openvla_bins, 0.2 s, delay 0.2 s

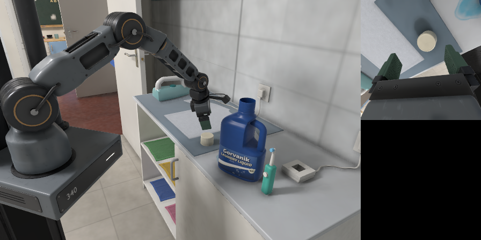R 110 -5 1039, 27 76 59, -9 63 -77, 94. Camera 1367, 0 -90 -43

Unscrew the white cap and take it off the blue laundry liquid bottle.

127 127 127 129 128 128 255
